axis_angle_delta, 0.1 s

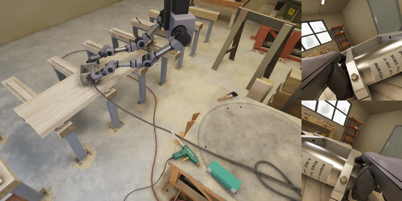R 787 -84 186, 35 27 -90, 94 -4 35, 68, tips 9 7 124, 25 91 126, 5 89 125, -14 88 122, -36 85 110. L 784 109 181, 40 -20 -90, -92 -11 -38, 62, tips 12 -10 124, 24 -90 125, 5 -86 125, -14 -80 122, -36 -86 110. Base. Camera 545 1362 1153, -15 -67 -73, -97 22 0

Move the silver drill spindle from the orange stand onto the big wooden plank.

right position: 0.1 1.4 -0.9; rotation: -0.01 0.63 0.77 3.2; gripper: 5.2; thumb: 0.9 4.3 -1.0; index: -0.1 -1.7 0.1; middle: 0.0 -1.5 -0.2; ring: 0.0 -0.4 0.0; little: 0.0 0.1 -0.1
left position: 0.4 -1.6 -0.5; rotation: 0.01 0.66 -0.75 3.9; gripper: 4.7; thumb: 0.6 -4.2 -1.1; index: -0.2 2.1 -0.1; middle: 0.0 1.7 -0.2; ring: 0.0 0.0 0.0; little: 0.0 -0.1 0.0
base: 0.0 0.0 0.0
